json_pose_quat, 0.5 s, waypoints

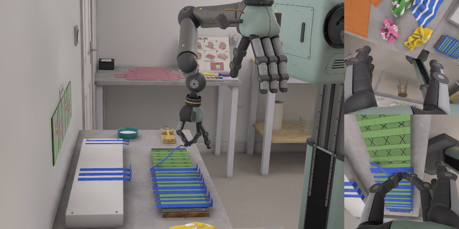R 329 -311 120, 9 -2 -100, -95 31 -9, 0, tips 0 -6 144, 23 78 146, 0 7 146, -23 78 145. L 547 424 528, 0 0 -100, 0 -100 0, 126, tips 0 76 145, 23 -74 147, 0 -74 147, -23 -74 147. Base. Camera 1093 1246 720, -39 -88 -27, -92 40 3
{"right": {"position": [0.329, -0.311, 0.120], "rotation": [0.028, -0.588, 0.808, -0.034], "gripper": 0.000, "thumb": [0.000, -0.006, 0.144], "index": [0.023, 0.078, 0.146], "middle": [0.000, 0.007, 0.146], "ring": [-0.023, 0.078, 0.145]}, "left": {"position": [0.547, 0.424, 0.528], "rotation": [0.000, 1.000, -0.001, 0.000], "gripper": 0.126, "thumb": [0.000, 0.076, 0.145], "index": [0.023, -0.074, 0.147], "middle": [0.000, -0.074, 0.147], "ring": [-0.023, -0.074, 0.147]}, "base": [0.000, 0.000, 0.000]}

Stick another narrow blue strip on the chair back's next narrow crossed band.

{"right": {"position": [0.297, -0.301, 0.045], "rotation": [0.004, -0.589, 0.808, -0.002], "thumb": [0.000, 0.004, 0.139], "middle": [0.000, -0.010, 0.137]}, "left": {"position": [0.547, 0.423, 0.528]}}
